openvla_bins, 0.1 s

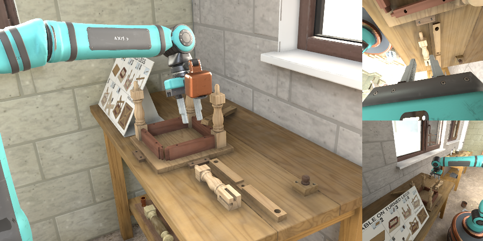R 32 -8 1020, 20 98 8, 90 -22 37, 35. Base. Camera 570, -7 -92 -39

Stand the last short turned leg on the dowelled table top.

130 143 133 115 131 123 81 128 128 128
